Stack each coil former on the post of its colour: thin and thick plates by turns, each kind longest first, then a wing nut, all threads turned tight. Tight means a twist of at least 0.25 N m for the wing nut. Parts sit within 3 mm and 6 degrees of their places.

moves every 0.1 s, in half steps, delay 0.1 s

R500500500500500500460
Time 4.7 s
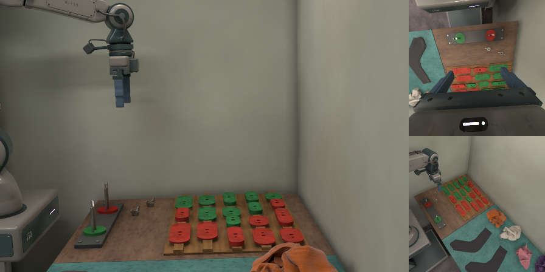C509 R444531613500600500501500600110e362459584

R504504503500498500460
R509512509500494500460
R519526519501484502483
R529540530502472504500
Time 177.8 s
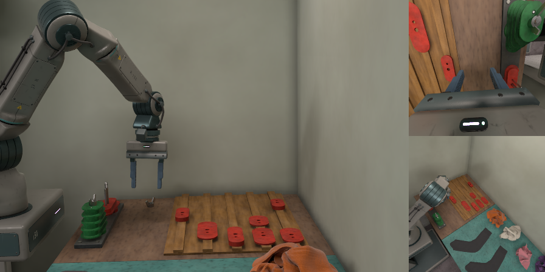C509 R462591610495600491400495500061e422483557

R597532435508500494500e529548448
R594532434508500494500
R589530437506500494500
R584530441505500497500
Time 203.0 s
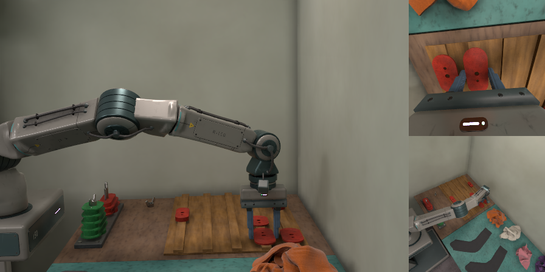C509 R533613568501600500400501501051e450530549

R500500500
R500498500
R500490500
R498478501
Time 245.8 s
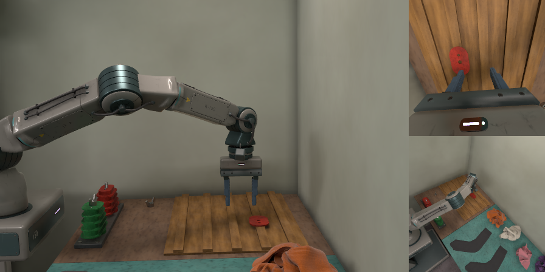C509 R526603601499600499400499500061e451521562

R547520486501500497500
R528514494
hold
hold
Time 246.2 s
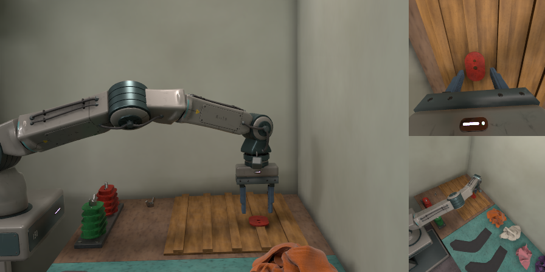C509 R533606599500600500400500500061e454528565

R500498500
hold
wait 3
R502506499
R504512498
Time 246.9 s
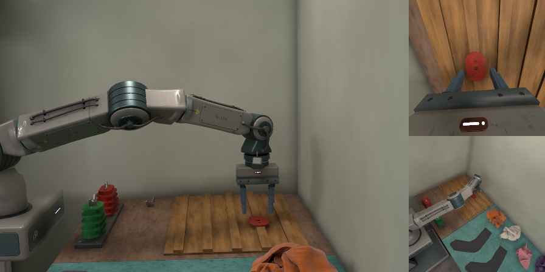C509 R533606599500600499400500500061e454528565

R504524498502502499500
R504530498
R501528497
R500520500
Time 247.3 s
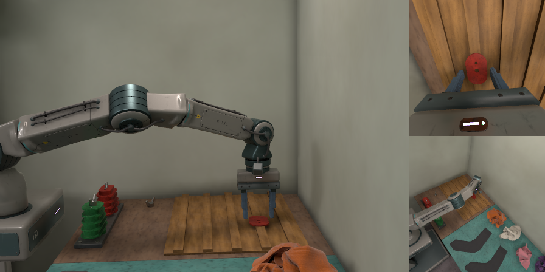C509 R534611598501600500400501501061e455531565

hold
hold
hold
R500500500501500502481
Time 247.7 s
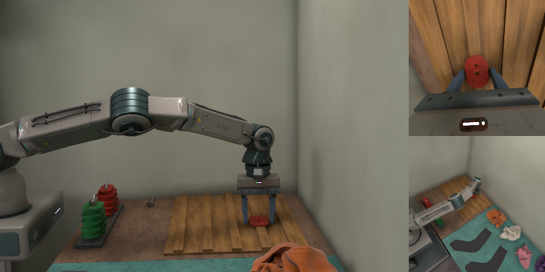C509 R534613598501600500400501501061e455531565

hold
hold
hold
R500496500e499504494
R500488500
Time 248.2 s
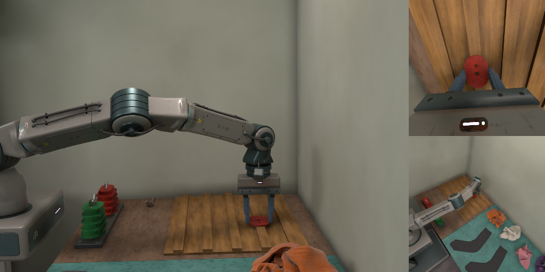C509 R534613598500600501400500501051e455532565

R496472500
R488452502
R469444510
R445446520
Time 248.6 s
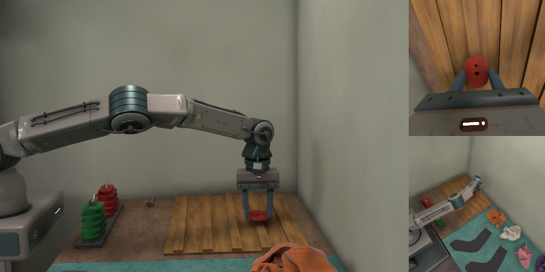C509 R532606599500600501400500501051e453525563

R421458531
R405468535e463428472
R398478539e461434478
R395482540e460436485
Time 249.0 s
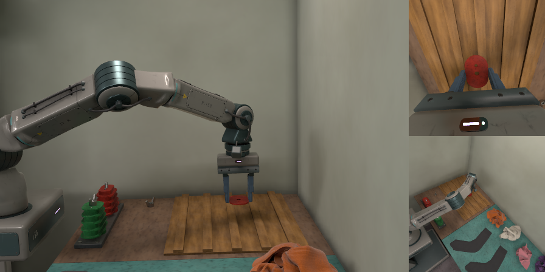C509 R515598606501600500400501501051e445510558

R393484541e460438492
R392484540e461442498
R392486540e461446503
R393484541e462446509
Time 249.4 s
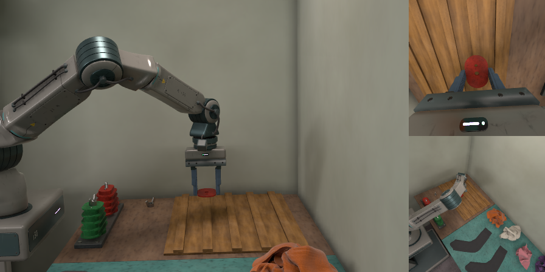C509 R493595614501600500400501501051e437497557

R393484541e462448514
R393484541e462452518
R393484541e461454521
R393484541e460456523
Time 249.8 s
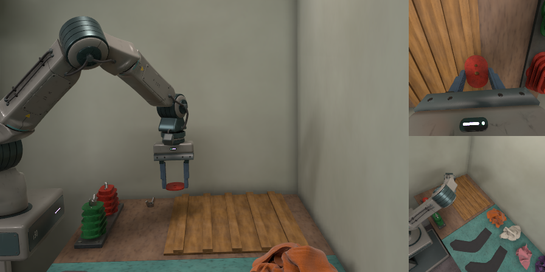C509 R471592623501600500400501500051e428487561

R395484540e460458528
R398486539e461462530
R408488536e466468530
R423492530498500501500e473476526
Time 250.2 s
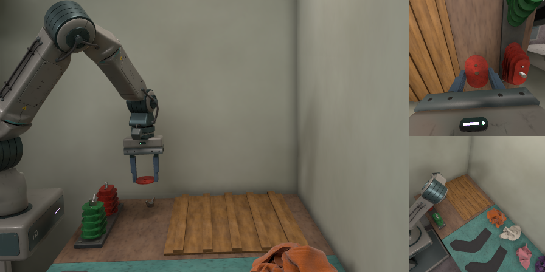C509 R450589632501600500400501500051e420478567

R443494521
R462498514
R479500507501500502500
hold
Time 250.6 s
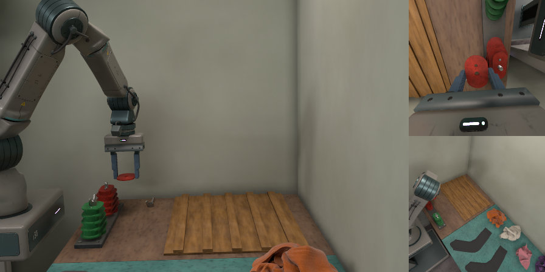C509 R439588636500600500400500501051e417476570

hold
hold
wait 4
R494500501
R485500501
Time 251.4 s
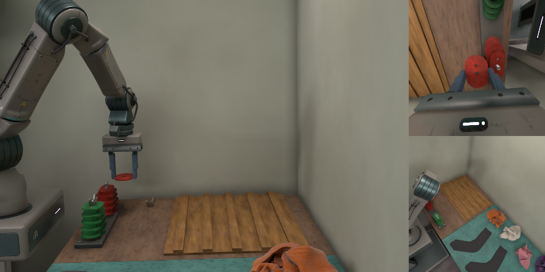C509 R438588636500600500400500500051e417476570

R469502501
R457504500
R450504500
R453504500
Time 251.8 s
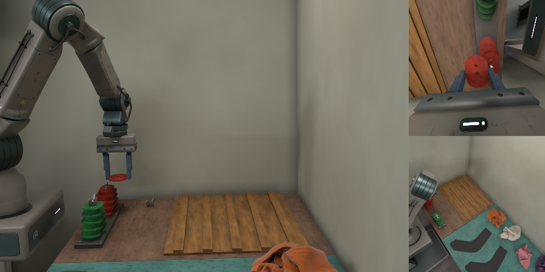C509 R431589637500600500400500500051e413473572

R464502501
R478502501
R488506499
R496510500
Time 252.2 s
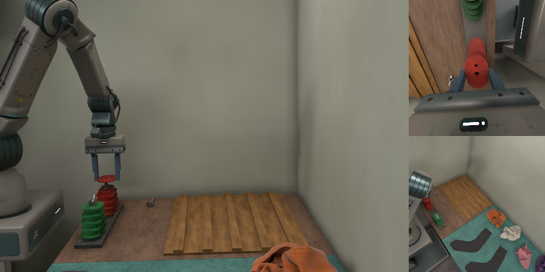C509 R425589637500600500400500500051e410471574

R500512500
R502512499
R500508500
hold
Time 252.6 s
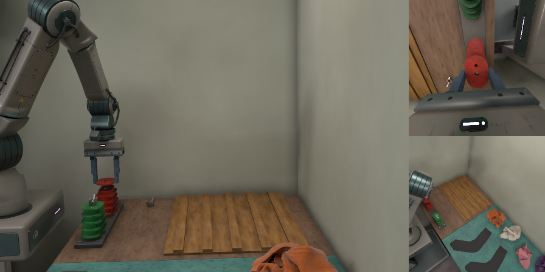C509 R425592637500600500400500500051e412472575

hold
hold
R500506500
R500514500
R500518500
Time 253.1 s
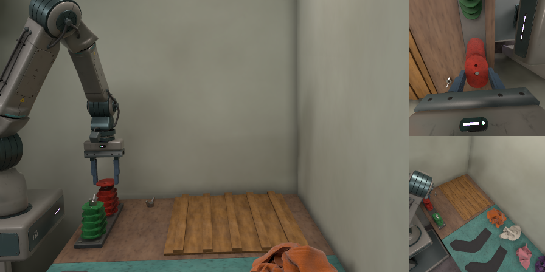C509 R425593637500600500400500500051e413472576

R500516500
hold
hold
hold
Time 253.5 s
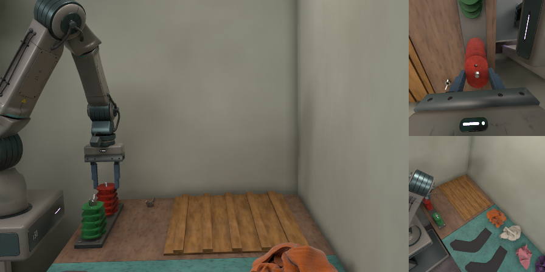C509 R425596637500600500400500500052e414473577

R500500500500500500510
hold
hold
hold
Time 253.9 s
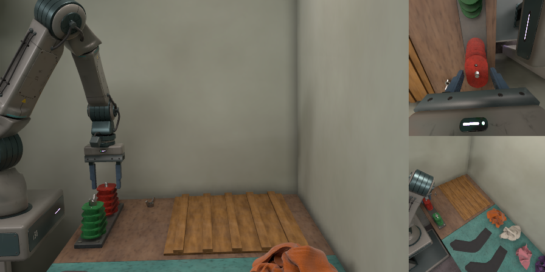C509 R425596637500600500400500500062e414473577

hold
R500490500
R500480500e490494485
R504460503e482490478
R514450509
R541458526500502500500
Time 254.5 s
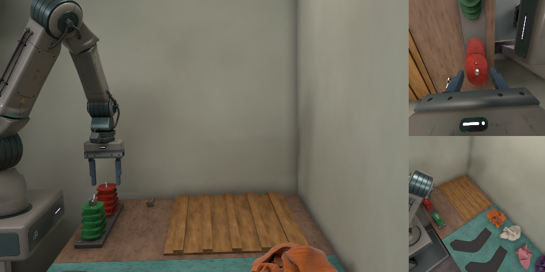C509 R425590637500600500400500500062e411471574

R569478545500506500500
R589494557500520500500
R590502558500536500475
R583516553500546500500e556540545
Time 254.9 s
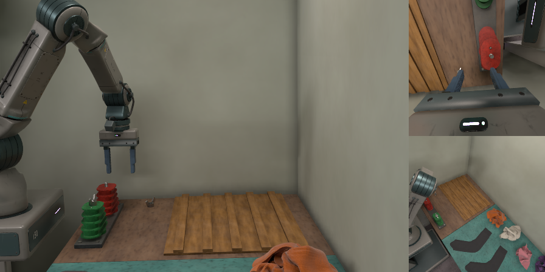C509 R440585646500600500401500510062e420477579

R573536547500548500500e555544548
R551560532499542498500e550544546
R528576519499534498500e540540542
R514578509502520499500
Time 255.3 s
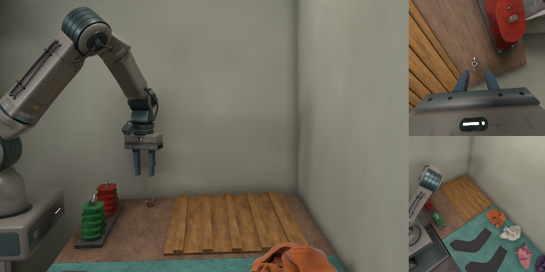C509 R453594654500600500409500541037e431486588

R509568504502508499500
R503548501
R501528502
R500514500
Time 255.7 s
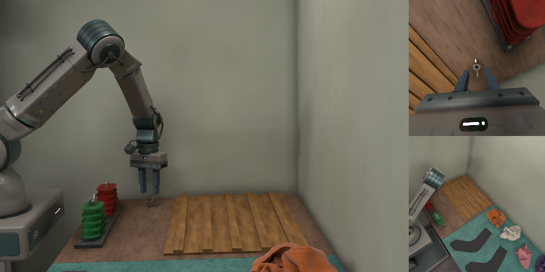C509 R455607655500600500411500546037e435491592

hold
hold
hold
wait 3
R500504500
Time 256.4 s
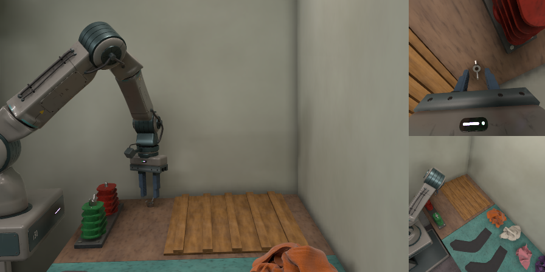C509 R455608656500600500411500546037e436492592

R500512500500498500500
R500524500
R500532500500498500500
R500528500
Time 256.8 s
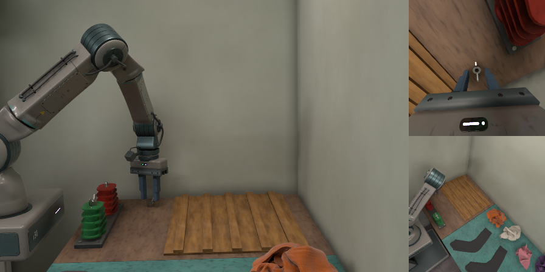C509 R455612656500600500411500545037e437494594

R499518498
R499508498
R500504500500498500474
hold
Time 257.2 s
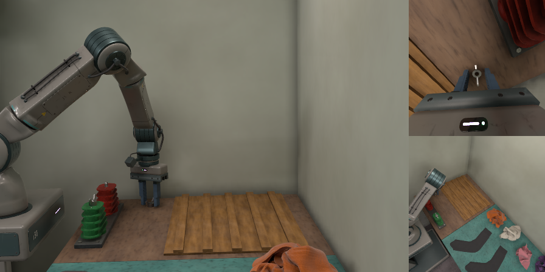C509 R455615655500600500410500545026e438495595

hold
hold
R500498500
R500490500
R500478500500498500500
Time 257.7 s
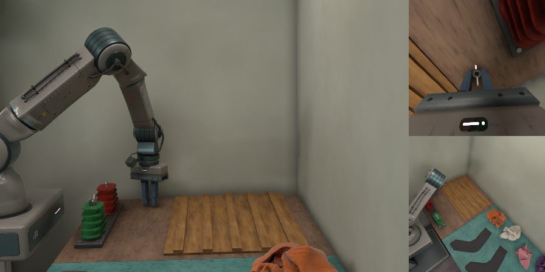C509 R455614656500600500410500544020e438495594

R499456498500488500500
R499436498500474500500
R497422499500444500500e486480457
R495420498500418500500e492486450
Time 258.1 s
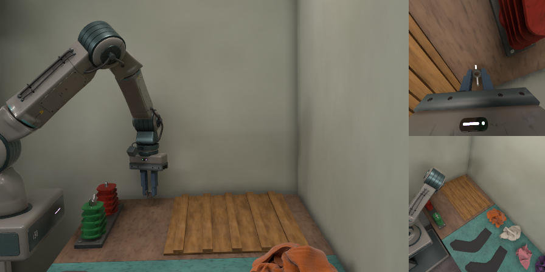C509 R454602655500600500403500525020e435490589

R486426494500404500500e492490447
R474436489500400500500e492490450
R460452485500398500500e493494454
R451466481500400500500e496498454
